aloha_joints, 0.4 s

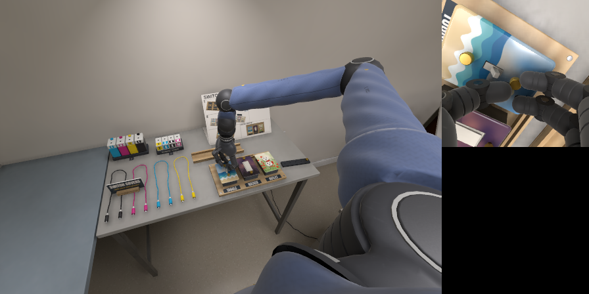R joints 88 61 -105 113 -75 -8 129, 644 -402 922, 0 0 -100, 98 20 0, 4, tips 0 -16 159, 15 14 161, -15 7 158. Torso joints 817. Base. Head -32 43. Camera 126 -53 1638, 62 -38 -69, -53 -85 0
[1.532, 1.063, -1.836, 1.968, -1.301, -0.138, 2.259, 0.03, 0.000, -0.016, 0.159, 0.015, 0.014, 0.161, -0.015, 0.007, 0.158, 0.817, 0.000, 0.000, 0.000, -0.557, 0.750]

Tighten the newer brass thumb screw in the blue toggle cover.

[1.560, 1.050, -1.877, 1.959, -1.276, -0.130, 1.499, 0.08, 0.000, -0.020, 0.159, 0.015, 0.017, 0.161, -0.015, 0.015, 0.159, 0.818, 0.000, 0.000, 0.000, -0.557, 0.750]
